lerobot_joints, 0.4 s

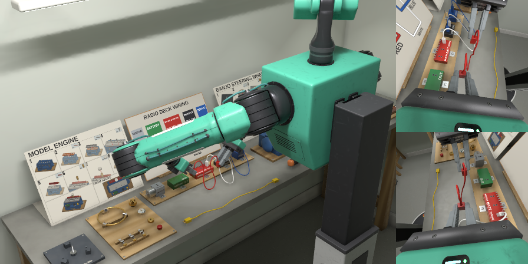R joints 55 32 -92 95 -92 33 -42, 502 31 109, -2 73 -69, 100 2 -1, 16. L joints 57 52 -92 96 -71 38 -68, 522 164 109, 1 -69 -73, -100 -1 -1, 16. Torso joints 861. Base. Camera -846 1154 1202, 70 -53 -48, -61 -79 -3
{"right_j1.pos": 55.2, "right_j2.pos": 31.6, "right_j3.pos": -92.0, "right_j4.pos": 94.9, "right_j5.pos": -91.6, "right_j6.pos": 32.9, "right_j7.pos": -42.1, "right_grip.pos": 14, "left_j1.pos": 56.6, "left_j2.pos": 51.6, "left_j3.pos": -91.7, "left_j4.pos": 96.2, "left_j5.pos": -71.2, "left_j6.pos": 37.5, "left_j7.pos": -68.2, "left_grip.pos": 14, "t1.pos": 860.5, "forward.pos": 0.0, "left.pos": 0.0, "turn_left.pos": 0.0}

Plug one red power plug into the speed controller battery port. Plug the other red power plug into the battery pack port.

{"right_j1.pos": 54.1, "right_j2.pos": 24.9, "right_j3.pos": -85.4, "right_j4.pos": 79.1, "right_j5.pos": -77.8, "right_j6.pos": 37.8, "right_j7.pos": -60.0, "right_grip.pos": 0, "left_j1.pos": 54.7, "left_j2.pos": 46.1, "left_j3.pos": -85.7, "left_j4.pos": 82.9, "left_j5.pos": -58.8, "left_j6.pos": 43.5, "left_j7.pos": -81.8, "left_grip.pos": 0, "t1.pos": 859.7, "forward.pos": 0.0, "left.pos": 0.0, "turn_left.pos": 0.0}
